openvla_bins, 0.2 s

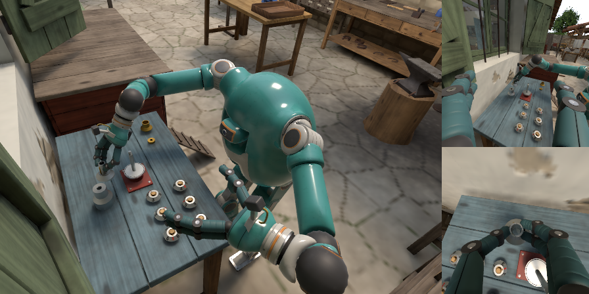R -380 58 852, -46 86 22, -69 -50 52, 15, tips 0 -16 145, 12 16 147, -12 16 146. L -37 87 492, -78 -41 47, 62 -52 59, 126, tips 0 75 145, 12 -74 147, -12 -74 147. Base. Camera 852, 6 -73 -68

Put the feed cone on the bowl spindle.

131 100 151 126 140 140 0 128 128 128 128 128 128 128 128 128 128 128 128 128 128 128 255 128 128 128 128 128 128 128 128 128 128 128 128
